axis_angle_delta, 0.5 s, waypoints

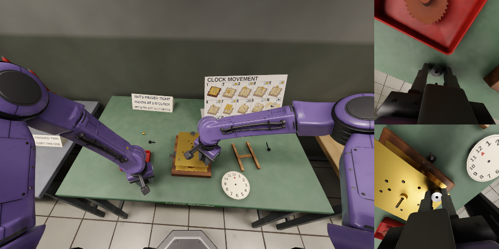R 434 -76 95, 0 0 -100, -69 -72 0, 23. L 370 183 15, 0 0 -100, 29 -96 0, 38. Base. Head 0 50. Camera 127 0 696, 64 0 -77, 0 -100 0

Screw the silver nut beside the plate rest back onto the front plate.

right position: 0.0 0.1 -0.2; rotation: 0.00 0.01 1.00 7.3; gripper: 3.8
left position: 0.0 0.0 0.0
base: 0.0 0.0 0.0
